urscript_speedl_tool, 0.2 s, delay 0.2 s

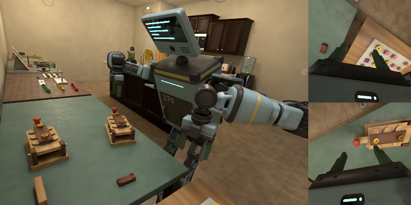R -210 296 1019, 0 100 0, 49 0 -87, 80. L 180 340 516, 0 100 0, 83 0 -56, 80. Base. Camera 512, 3 31 95, 100 -10 0

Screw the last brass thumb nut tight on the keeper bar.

halt
